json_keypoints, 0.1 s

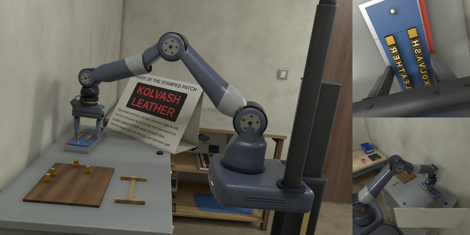R 661 -129 989, 1 0 -100, 100 -8 1, 69. Base. Camera 377 1059 1379, -5 -97 -23, -99 2 11
{"arm": {"points": [659.1, -128.6, 1108.5, 616.1, -124.7, 987.9, 705.2, -132.3, 989.1]}, "base": [0.0, 0.0, 0.000]}

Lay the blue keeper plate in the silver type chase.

{"arm": {"points": [659.6, -128.4, 1106.9, 622.7, -125.1, 986.4, 700.1, -131.6, 987.5]}, "base": [0.0, -0.1, 0.000]}
